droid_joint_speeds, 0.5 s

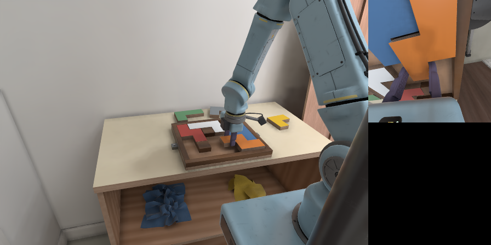R joints -4 33 11 131 -26 20 -62, 428 79 42, 0 0 -100, -100 0 0, 43. Torso joints 505. Base. Camera -167 384 486, 85 -19 -49, -22 -98 0

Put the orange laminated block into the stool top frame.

[-0.02, 0.04, -0.03, 0.00, -0.01, -0.06, 0.03, 0.59, 0.000, 0.000, 0.000, 0.000]
